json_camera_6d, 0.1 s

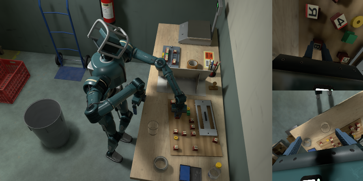R 19 99 1509, 3 65 76, 40 -70 58, 110. L 322 196 1819, 2 65 76, 100 4 -6, 25. Base. Camera 1560, -3 -65 -76
{"right": {"position": [0.019, 0.099, 1.509], "rotation": [-0.915, -0.291, 0.279, 0.403, -0.705, 0.584], "gripper": 0.110}, "left": {"position": [0.322, 0.196, 1.819], "rotation": [0.071, -0.760, 0.646, 0.997, 0.039, -0.063], "gripper": 0.025}, "base": [0.000, 0.000, 0.000]}

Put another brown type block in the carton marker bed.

{"right": {"position": [0.019, 0.099, 1.509], "rotation": [-0.915, -0.291, 0.279, 0.403, -0.704, 0.584], "gripper": 0.110}, "left": {"position": [0.322, 0.190, 1.812], "rotation": [0.071, -0.760, 0.646, 0.997, 0.040, -0.064], "gripper": 0.000}, "base": [0.000, 0.000, 0.000]}
